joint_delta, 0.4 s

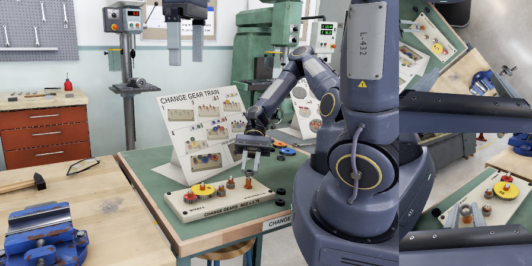R joints 60 52 48 129 -2 30 69, 310 -85 81, -7 86 -50, 100 7 0, 25. L joints -21 9 1 78 -19 100 20, 402 193 418, 0 0 -100, 0 100 0, 110. Torso joints 577. Base. Camera 177 770 449, 31 -91 -29, -95 -33 1

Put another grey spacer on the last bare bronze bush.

R493525477489488490487475 B500500500
